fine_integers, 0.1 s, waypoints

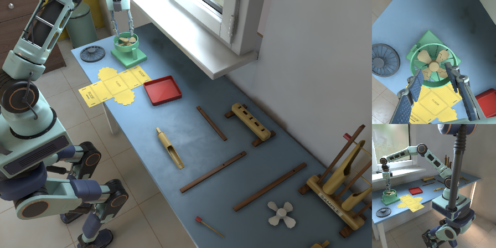R 559 307 869, 1 0 -100, 84 -54 1, 52. Base. Camera 57 -796 1632, 39 49 -78, 78 -62 0
55915,30739,86919,27502,15085,107,5243,0,0,0

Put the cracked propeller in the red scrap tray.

55850,30798,86471,27559,15013,182,5243,1,0,0
